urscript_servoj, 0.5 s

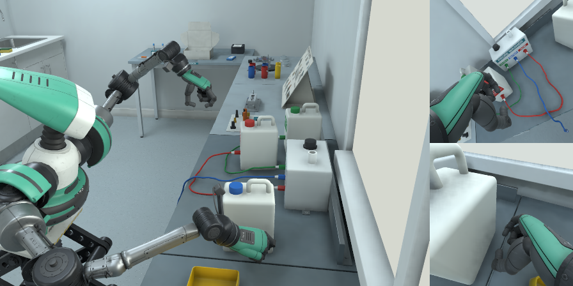R joints 92 43 -68 79 -97 54 -141, 703 -135 894, -2 52 -85, 100 5 0, 18, tips 17 24 107, 17 70 108, 7 44 74, -10 40 66, -22 40 59. L joints -4 111 59 105 100 -88 32, 486 321 1125, -1 2 -100, -100 0 1, 18, tips 17 -24 106, 17 -70 108, 6 -43 74, -10 -40 66, -21 -39 59. Torso joints 137. Base. Camera 746 -1003 1600, -14 90 -41, 99 15 -2
servoj([1.6143, 0.7580, -1.1855, 1.3704, -1.6942, 0.9340, -2.4680]) # right
rq_move(207) # right
set_thumb([0.017, 0.024, 0.107]) # right
set_index([0.017, 0.070, 0.108]) # right
set_middle([0.007, 0.044, 0.074]) # right
set_ring([-0.010, 0.040, 0.066]) # right
set_little([-0.022, 0.040, 0.059]) # right
servoj([-0.0738, 1.9334, 1.0269, 1.8391, 1.7534, -1.5425, 0.5573]) # left
rq_move(207) # left
set_thumb([0.017, -0.024, 0.106]) # left
set_index([0.017, -0.070, 0.108]) # left
set_middle([0.006, -0.043, 0.074]) # left
set_ring([-0.010, -0.040, 0.066]) # left
set_little([-0.021, -0.039, 0.059]) # left
set_torso([0.137])
set_base([0.000, 0.000, 0.0000])

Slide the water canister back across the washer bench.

servoj([1.5894, 0.7315, -1.2114, 1.3924, -1.7572, 0.8927, -2.3979]) # right
rq_move(208) # right
set_thumb([0.017, 0.024, 0.106]) # right
set_ring([-0.010, 0.041, 0.065]) # right
set_index([0.017, -0.071, 0.108]) # left
set_middle([0.006, -0.044, 0.075]) # left
set_little([-0.021, -0.040, 0.059]) # left
set_base([0.000, 0.000, -0.0002])
